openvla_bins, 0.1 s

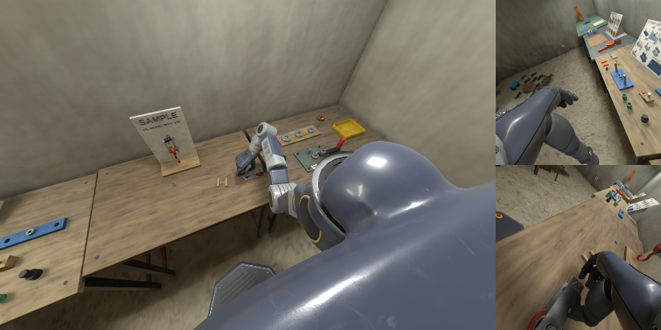R -10 41 826, 0 60 80, -85 42 -32, 15, tips 17 26 106, 18 68 108, 7 44 74, -10 40 66, -21 39 59. L -569 264 166, -21 46 86, 82 -40 42, 96, tips 15 12 123, 21 -106 124, 4 -106 125, -13 -107 122, -28 -104 102. Base. Head -36 53. Camera 1543, 0 -60 -80

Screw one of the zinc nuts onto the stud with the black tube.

128 128 128 128 103 94 40 128 128 128 128 128 128 128 128 128 128 128 128 128 128 128 128 128 128 128 128 128 255 128 128 128 128 128 128 128 128 128 128 128 128 128 128 128 128 128 128 128 128
